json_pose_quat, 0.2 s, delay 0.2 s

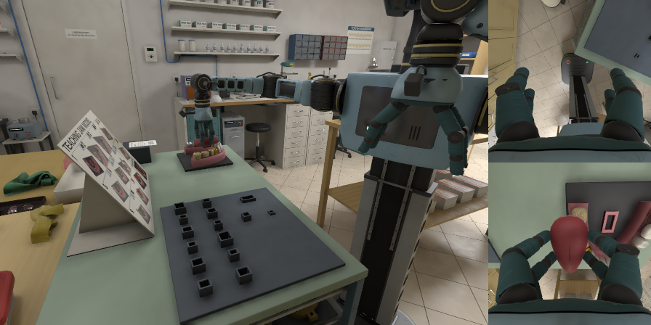R 309 -612 126, 0 1 -100, -36 -93 -1, 48, tips 19 -32 130, 19 32 131, -19 28 131, -19 -26 131. L 398 105 280, 0 0 -100, 0 -100 0, 112, tips 19 66 131, 19 -66 131, -19 -66 131, -19 66 131. Base. Camera 868 197 418, -64 -67 -37, -72 69 0
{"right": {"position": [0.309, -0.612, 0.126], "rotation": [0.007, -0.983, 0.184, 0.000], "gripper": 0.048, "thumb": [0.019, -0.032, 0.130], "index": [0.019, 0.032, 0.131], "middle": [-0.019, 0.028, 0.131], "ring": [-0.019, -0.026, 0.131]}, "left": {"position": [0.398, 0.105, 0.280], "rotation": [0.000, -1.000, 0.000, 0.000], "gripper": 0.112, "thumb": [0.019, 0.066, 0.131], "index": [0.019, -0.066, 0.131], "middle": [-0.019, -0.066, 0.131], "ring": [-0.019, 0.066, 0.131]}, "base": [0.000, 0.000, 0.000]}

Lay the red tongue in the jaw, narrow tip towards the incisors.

{"right": {"position": [0.289, -0.699, 0.104], "rotation": [0.000, -0.984, 0.180, 0.001], "gripper": 0.033, "thumb": [0.019, -0.022, 0.129], "index": [0.019, 0.016, 0.128], "middle": [-0.019, 0.011, 0.126], "ring": [-0.019, -0.011, 0.126]}}
